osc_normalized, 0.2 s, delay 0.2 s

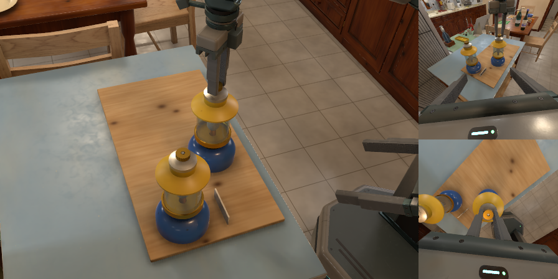R 683 -303 263, 0 0 -100, -86 -50 0, 29. L 611 69 303, 35 -79 -51, -90 -44 7, 128. Camera 1146 358 929, -39 -57 -73, -85 52 5

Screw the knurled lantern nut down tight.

[0.002, 0.001, 0.000, -0.007, -0.001, -0.637, 0.69, 0.000, 0.000, 0.000, 0.000, 0.000, 0.000, -1.00]
